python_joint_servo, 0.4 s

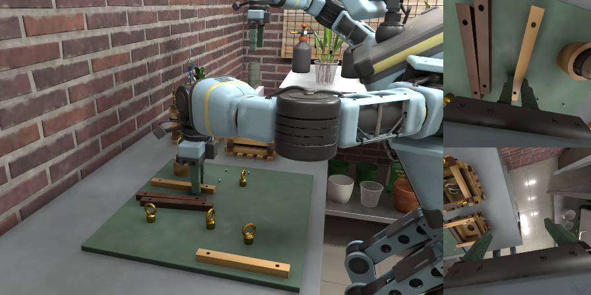R joints 158 41 -103 80 -64 106 -140, 534 -284 287, 0 0 -100, 0 -100 0, 110. L joints 127 55 -99 97 -87 86 -137, 536 328 27, 0 0 -100, 2 -100 0, 17. Torso joints 357. Base. Camera 253 1066 433, 27 -89 -36, -96 -29 0
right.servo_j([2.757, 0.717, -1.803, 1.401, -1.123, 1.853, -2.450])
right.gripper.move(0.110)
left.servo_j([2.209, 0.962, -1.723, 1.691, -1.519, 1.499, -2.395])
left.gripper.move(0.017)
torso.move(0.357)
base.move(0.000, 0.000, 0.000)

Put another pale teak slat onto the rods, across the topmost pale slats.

right.servo_j([2.757, 0.718, -1.803, 1.402, -1.123, 1.853, -2.450])
left.servo_j([2.254, 0.969, -1.691, 1.707, -1.486, 1.563, -2.386])
left.gripper.move(0.000)
